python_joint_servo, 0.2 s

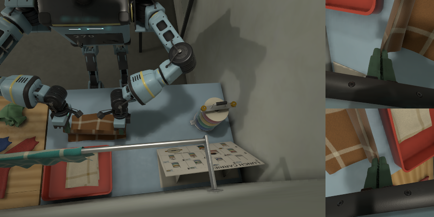R joints 111 38 -95 113 58 -81 -4, 533 -155 119, 41 -5 -91, 90 -12 41, 2. L joints 129 25 -117 103 70 -59 -10, 564 94 117, 41 -5 -91, -91 10 -41, 2. Torso joints 405. Base. Camera 831 164 1106, -35 14 -93, 12 99 10
right.servo_j([1.930, 0.663, -1.650, 1.970, 1.011, -1.421, -0.066])
right.gripper.move(0.002)
left.servo_j([2.248, 0.432, -2.047, 1.794, 1.228, -1.033, -0.181])
left.gripper.move(0.002)
torso.move(0.405)
base.move(0.000, 0.000, 0.000)

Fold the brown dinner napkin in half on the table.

right.servo_j([1.963, 0.638, -1.627, 1.890, 1.104, -1.433, -0.122])
right.gripper.move(0.000)
left.servo_j([2.255, 0.411, -2.016, 1.677, 1.374, -1.037, -0.360])
left.gripper.move(0.000)
